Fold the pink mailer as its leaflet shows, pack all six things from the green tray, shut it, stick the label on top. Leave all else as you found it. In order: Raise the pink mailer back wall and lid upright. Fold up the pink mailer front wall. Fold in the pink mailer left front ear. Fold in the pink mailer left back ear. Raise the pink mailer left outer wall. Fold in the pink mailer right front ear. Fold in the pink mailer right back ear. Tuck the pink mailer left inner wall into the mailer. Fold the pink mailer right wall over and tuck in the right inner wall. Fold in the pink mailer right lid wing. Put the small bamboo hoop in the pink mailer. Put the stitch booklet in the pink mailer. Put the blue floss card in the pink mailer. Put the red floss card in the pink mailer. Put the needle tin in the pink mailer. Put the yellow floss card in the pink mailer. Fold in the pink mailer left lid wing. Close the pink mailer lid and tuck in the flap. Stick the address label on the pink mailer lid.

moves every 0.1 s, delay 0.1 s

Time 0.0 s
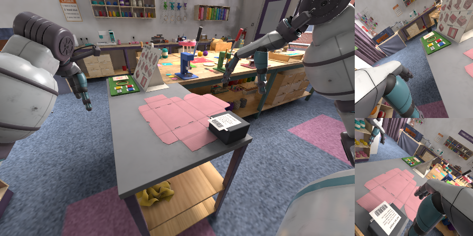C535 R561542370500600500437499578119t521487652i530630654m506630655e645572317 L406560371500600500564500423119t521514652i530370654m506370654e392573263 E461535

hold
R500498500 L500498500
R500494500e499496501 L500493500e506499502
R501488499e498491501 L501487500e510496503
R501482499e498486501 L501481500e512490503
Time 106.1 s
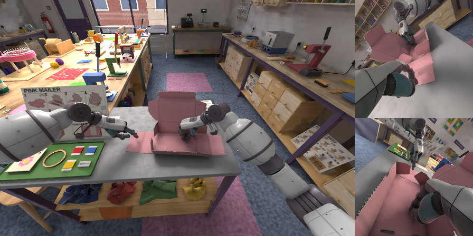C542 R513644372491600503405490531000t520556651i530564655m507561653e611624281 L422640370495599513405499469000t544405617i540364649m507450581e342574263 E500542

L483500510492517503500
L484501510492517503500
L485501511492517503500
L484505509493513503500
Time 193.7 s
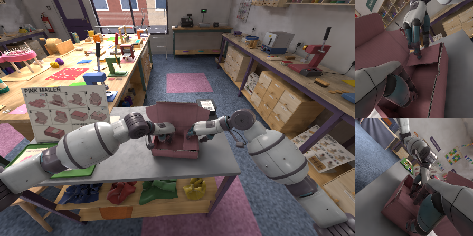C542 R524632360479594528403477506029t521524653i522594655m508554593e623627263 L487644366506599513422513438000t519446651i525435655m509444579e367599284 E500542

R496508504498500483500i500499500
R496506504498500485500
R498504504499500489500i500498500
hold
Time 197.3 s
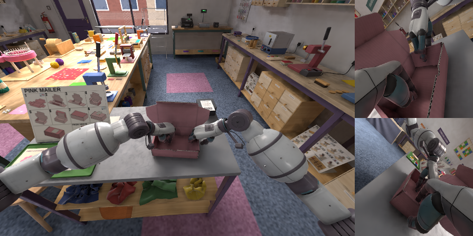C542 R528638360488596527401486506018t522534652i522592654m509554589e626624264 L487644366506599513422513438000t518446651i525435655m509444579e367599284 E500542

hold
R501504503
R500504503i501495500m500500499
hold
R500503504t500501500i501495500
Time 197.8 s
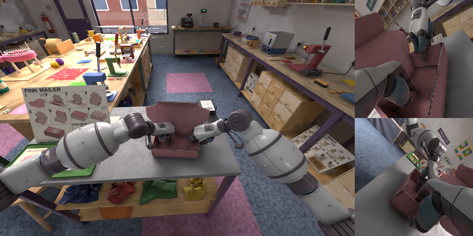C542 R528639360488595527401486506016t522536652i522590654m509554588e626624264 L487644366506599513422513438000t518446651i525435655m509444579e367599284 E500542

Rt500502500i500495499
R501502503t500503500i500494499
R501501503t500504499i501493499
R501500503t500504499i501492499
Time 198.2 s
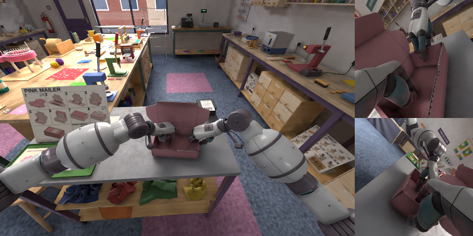C542 R528638360488595527401486506013t522538652i522589654m509554588e626624264 L487644366506599513422513438000t518446651i525435655m509444579e367599284 E500542

R501500504t500504499i501491499m500500499
Rt500504499i501491498
Rt500505499i501490498m500500499
Rt500505499i501490498m500500499
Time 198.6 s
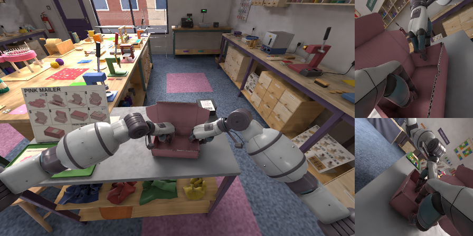C542 R527638360488595527401486506006t522543651i523585654m509554587e626624265 L487644366506599513422513438000t518446651i525435655m509444579e367599284 E500542

Rt500505499i501490498
Rt501506499i502490498m500500499
R501500503t501508498i502489498
R501499503t501509498i502489498m500500499
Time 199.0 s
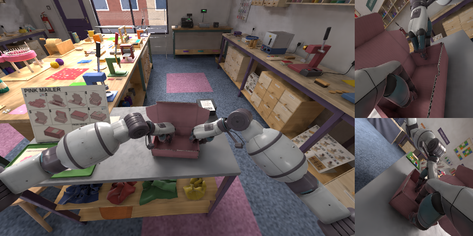C542 R528638360488595527401486506001t522545651i524580653m509554586e626624265 L487644366506599513422513438000t518446651i525435655m509444579e367599284 E500542

Rt501510497i501488497
Rt501512496i502487496m500501499
Rt501513496i502485496m500501499
Rt501514496m500500499
Rt501515495i502484495m500500499
Rt502517494i503482494m500500499
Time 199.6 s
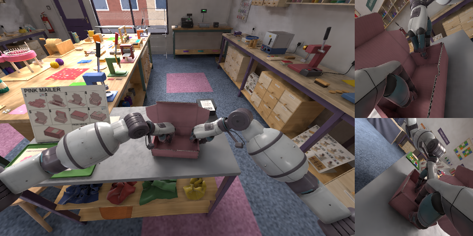C542 R528637360488595527401486506000t522546652i524579654m509555584e626623265 L487644366506599513422513438000t518446651i525435655m509444579e367599284 E500542

Rt502518494i503481494m500500499
R500500504t502519493i503480494m500500499
R500499503
Rt502521492i503478493m500500499
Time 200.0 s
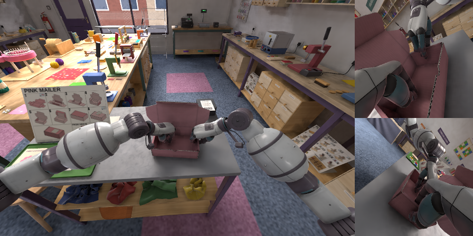C542 R528637360488595527401486506000t523546652i524578654m509555583e626623265 L487644366506599513422513438000t518446651i525435655m509444579e367599284 E500542

Rt502523491i504477492
Rt502524491m500501499
Rt502525490i504476491m500501499
Rt503527489i504476491m500500499
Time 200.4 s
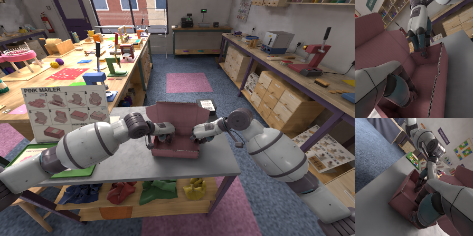C542 R528637360488595527401486506000t523547652i524576654m509555582e626623265 L487644366506599513422513438000t518446651i525435655m509444579e367599284 E500542

R500500503t503528488i504475490m500500499
R500500503499500499500
R498499503499500494500t503529487i504479491m500500499
R496499503499500489500t503530487i504478491m500500499
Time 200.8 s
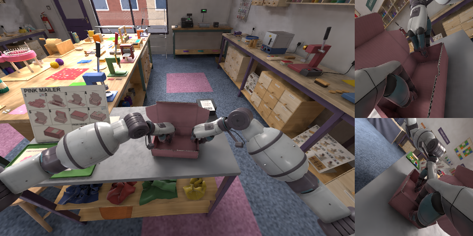C542 R528637360489596527401487506000t523549652i524572653m509555580e626623265 L487644366506599513422513438000t518446651i525435655m509444579e367599284 E500542

R496499503498500486500t503531486i504477490
R496499503498500484500
R495499503498500484500
R496500503499500485500
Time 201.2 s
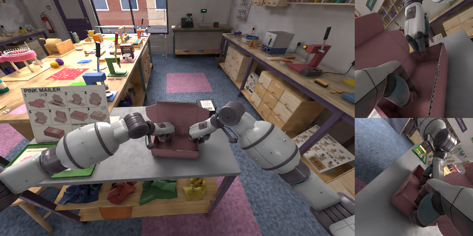C542 R527636360509596526400507506000t524548652i524572653m509555580e623620274 L487644366506599513422513438000t518446651i525435655m509444579e367599284 E500542

R497503502499500490500
R498507502
R499510502
R500513502
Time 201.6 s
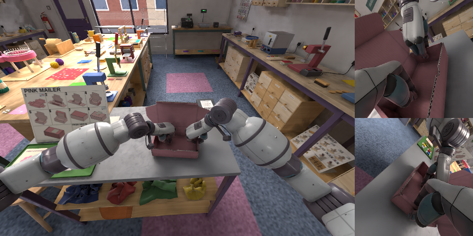C542 R527637361519595526402518506000t524548652i525571652m509555580e621617280 L487644366506599513422513438000t518446651i525435655m509444579e367599284 E500542

R500514503t502531486i504479492m500501499
Rt502530487i505476490
R500513503
hold
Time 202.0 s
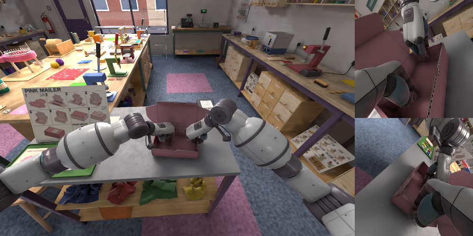C542 R527637361519595526402518506000t523547652i525571653m509556579e621618280 L487644367506599513422513438000t518446651i525435655m509444579e367599285 E500542

hold
R500516503
R500519503
R500521503
R500522503
R501522503
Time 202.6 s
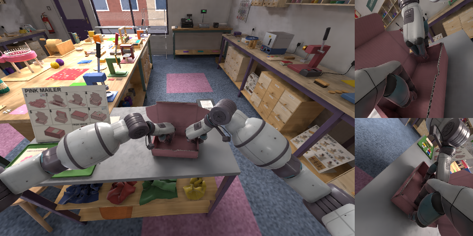C542 R527638361519595526402518507000t522547653i525570652m509556579e621618280 L487644367506599514422513438000t518446651i525435655m509444579e367599285 E500542

R501521503
R501522503
R501522503
R501520504
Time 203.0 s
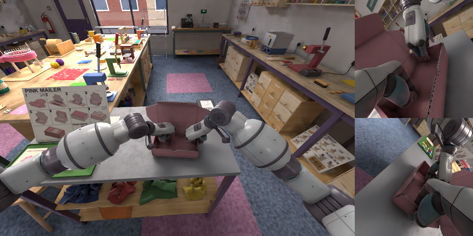C542 R527639361519595526402518507000t521546653i525569652m509556579e621618279 L487644367506599514422513438000t518446651i525435655m509444579e367599285 E500542

hold
hold
R501515504t503524490i503483493
R501511503t501508497i501494498
R501506504t500499500i500501500
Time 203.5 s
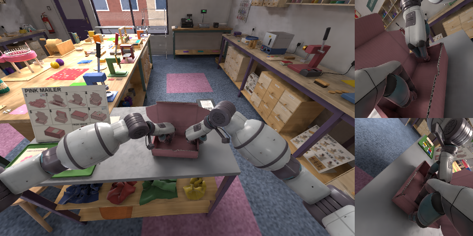C542 R526639361519595526402518507000t521545653i525569652m509556579e621618279 L487644367506599514422513438000t518446651i525435655m509444579e367599285 E500542

R502501504
R500490504i500501500
R498479503t500501500
R496473503t500498500i500502500
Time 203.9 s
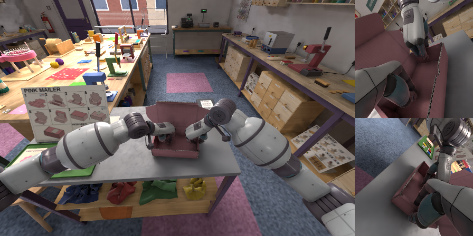C542 R526636360519595525402519506001t521543653i525571652m509556579e620617280 L487644366506599513422513438000t518446651i525435655m509444579e367599284 E500542

R497474503499500501500t500494499i499508501m500498503
R508481503497500507500t500492499i498510502m500499504
R521489503496501514500t500494500m500499509
R530494502495502517500t500498500m500499508
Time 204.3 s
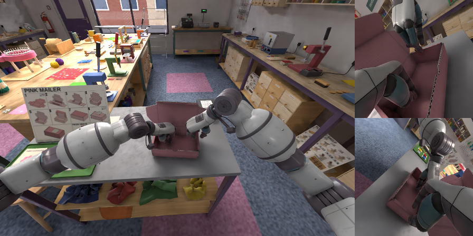C542 R528625360514596524401513506011t521536653i523580654m509555582e621614283 L488644366506599513422513438000t518446651i525435655m509444579e368599284 E500542

R531495502495502518500i500501501m500500505
R529495503495501518500i500499501m500500503
R527496505495501518500m500500503
R526498508496501518500i500499500
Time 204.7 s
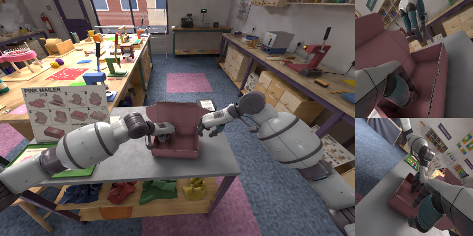C542 R538621359489598518401488508012t521535653i523581655m509554590e630615271 L487644366506599513422513438000t518446651i525435655m509444579e367599284 E500542

R525500512496501518500m499500503
R522501515497500518500
R519502518497500519500
R518504521498500519500
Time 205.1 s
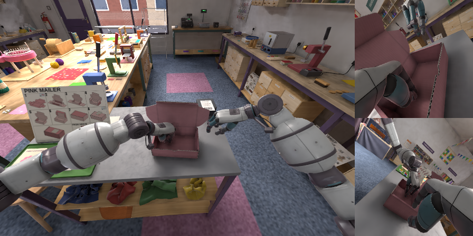C542 R546619363464592514408463509012t521535653i523581655m508554593e633618263 L487644366506599513422513438000t518446651i525435655m509444579e367599284 E500542

R518505523498500518500
R517504523498499518500
R516504523498499518500
R515505524498500518500
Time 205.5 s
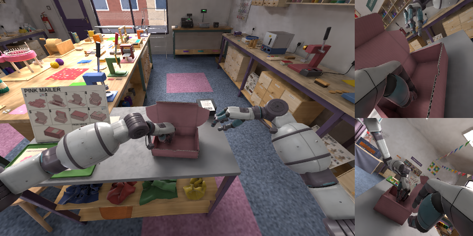C542 R552618370441580512421440509012t521535653i523581655m508554593e627624262 L487644366506599513422513438000t518446651i525435655m509444579e367599284 E500542

R514505522498500516500
R509505515499500510500
R504504508
hold
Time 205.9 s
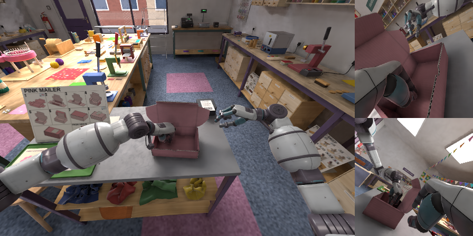C542 R556618376427567511434426510012t521535653i523581655m508554593e620628265 L487644366506599513422513438000t518446651i525435655m509444579e367599284 E500542

hold
R491504519i500498500
R483504533t500503501i500495500
R475503533
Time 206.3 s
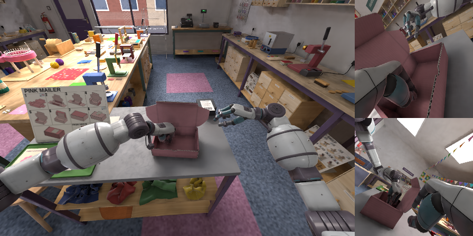C542 R554618380427567511433426510011t521535653i523580655m508554593e618628267 L487644366506599513422513438000t518446651i525435655m509444579e367599285 E500542

R474503523t501504500i501494500 L499525503
R474503511t501506500i501494500
R477503502t500505500i501494500
R486503492500502500500t500505500i501494500
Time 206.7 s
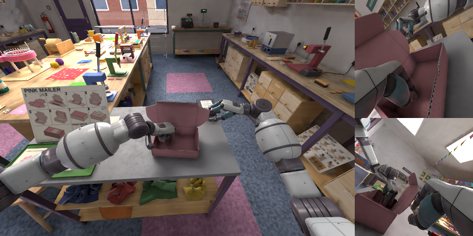C542 R544618386427568510433426510002t522541653i524572655m508554593e611627276 L487644366506599513422513438000t518446651i525435655m509444579e367599284 E500542

R495502485500503500500t500505500i501495500
R499502482499504500500t500505500i501495500
R496501482499505501500t500505500i500496500
R490502482500508501500t500505500
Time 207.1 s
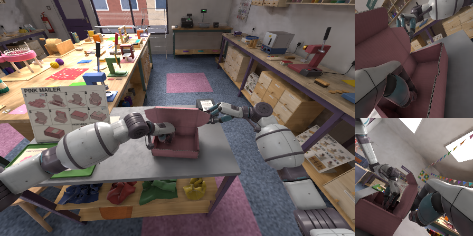C542 R541617379428568514433427513000t522547654i525567656m508554593e612631269 L487644366506599513422513438000t518446651i525435655m509444579e367599284 E500542

R486503482500510501500t500503499i500496499m500500499e507512465
R489502489500507500500t500506498i501493498m501500497e505507476
Rt501508497i501491497m501499496e502503490
R499503503499501501500i501493498m500500496
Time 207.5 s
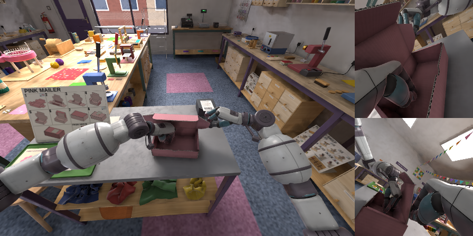C542 R537617373430568522435427519000t521548653i525564655m509554591e615635257 L487644366506599513422513438000t518446651i525435655m509444579e367599284 E500542

R500505504499500501500i501493498m500500496
R500504502t501509497i501492497m500500496
R503507496t501507498i501493498m500500496
R505510490499500500500t501504499i500498499m500500497
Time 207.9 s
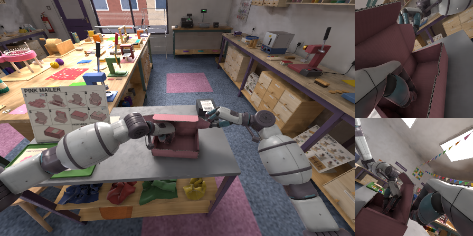C542 R537617372429567522436426520000t520548653i525563655m509554586e615635257 L487644366506599513422513438000t518446651i525435655m509444579e367599284 E500542

R501510486499501500500m500501500
R493508487499503500500m500500503
R483505493499508500500m500500504
R476502498499512500500t501505499i500499500m500500504
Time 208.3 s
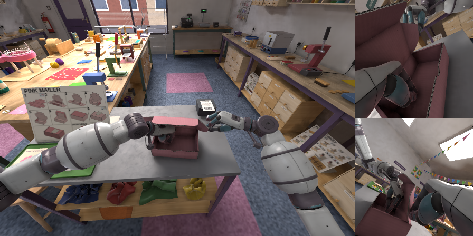C542 R537618367431567525437426523000t521547654i525562654m509554586e616637250 L487644366506599513422513439000t518446651i525435655m509444579e366599284 E500542

R477502500500509501500
Rm500500502 Li506532484
hold
Rm500500501
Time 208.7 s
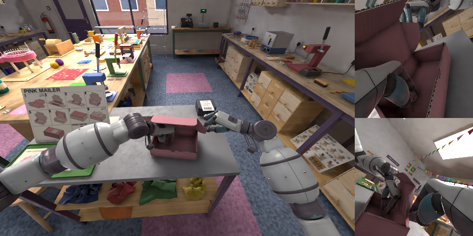C542 R533617367434567534440425530000t520545654i526559653m509554590e615639244 L487644366505599513422513438000t518447651i525436655m509444579e366599284 E500542

Ri499504501m500500501
Rm500500501
Rt501508498m500500501
Rt501508498
hold
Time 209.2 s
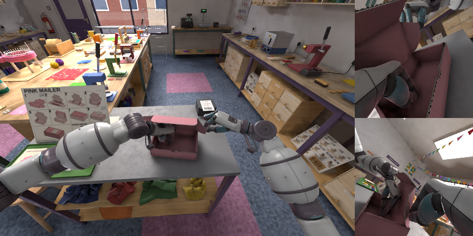C542 R533617367434567534440425529000t520544654i526559653m509554591e615639244 L487644366505599513422512438000t518447651i526436655m509444579e366599284 E500542

hold
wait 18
R498507503
R506506506498498500500
R513505515499492500500
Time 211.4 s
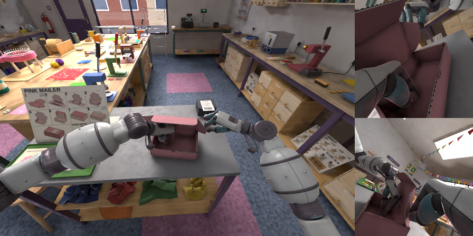C542 R534617367433567533440425529000t520546654i526561654m509554591e615639244 L487644366506599513422513438000t518447651i526436655m509444579e366599284 E500542

R520502524499486499500
R523500530499482499500t501505499m500500501
R521499529499483499500
R513500520499489500500t501504499
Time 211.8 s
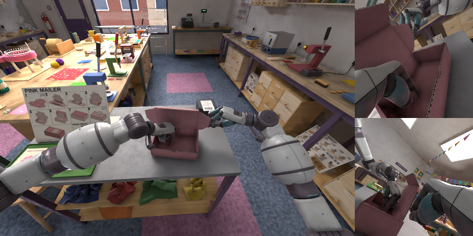C542 R542617374429567520435426517000t520547654i525563655m509554592e616635257 L487644366506599513422513438000t518446651i526436655m509444579e367599284 E500542

R505501510499495500500i500502500
R501503504
Ri500501500m500500501
hold
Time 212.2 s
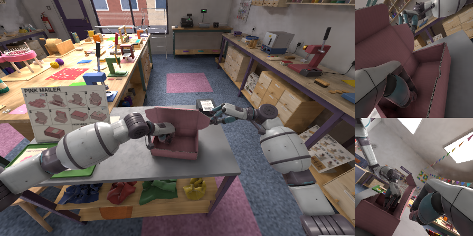C542 R544616377427567514434426513000t520547654i525563654m509554592e615631265 L487644366506599513422513438000t518446651i526436655m509444579e367599284 E500542

hold
hold
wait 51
R499502498499501500500
R497501491499503500500
